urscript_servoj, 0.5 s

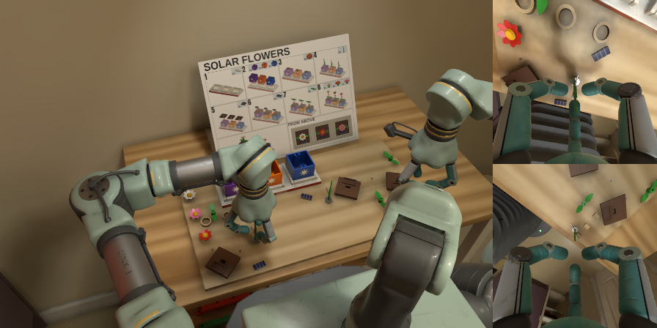R joints 125 70 -108 127 -111 117 -84, 350 -339 147, 0 0 -100, 18 -98 0, 24, tips 0 -20 133, 17 10 133, -17 10 133. L joints 90 19 -86 115 -126 114 18, 402 23 55, 0 -1 -100, 76 -65 1, 24, tips 0 20 133, 17 -10 132, -17 -10 133. Torso joints 328. Base. Camera -115 177 847, 66 -18 -73, -29 -96 -3
servoj([2.1813, 1.2255, -1.8823, 2.2250, -1.9389, 2.0450, -1.4583]) # right
rq_move(213) # right
set_thumb([0.000, -0.020, 0.133]) # right
set_index([0.017, 0.010, 0.133]) # right
set_middle([-0.017, 0.010, 0.133]) # right
servoj([1.5715, 0.3256, -1.4991, 1.9989, -2.2060, 1.9937, 0.3057]) # left
rq_move(212) # left
set_thumb([0.000, 0.020, 0.133]) # left
set_index([0.017, -0.010, 0.132]) # left
set_middle([-0.017, -0.010, 0.133]) # left
set_torso([0.328])
set_base([0.000, 0.000, 0.0000])

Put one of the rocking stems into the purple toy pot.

servoj([2.1816, 1.2260, -1.8827, 2.2246, -1.9394, 2.0454, -1.4595]) # right
rq_move(242) # left
set_thumb([0.000, 0.011, 0.133]) # left
set_index([0.010, -0.006, 0.132]) # left
set_middle([-0.010, -0.006, 0.133]) # left
set_base([0.000, 0.000, -0.0002])
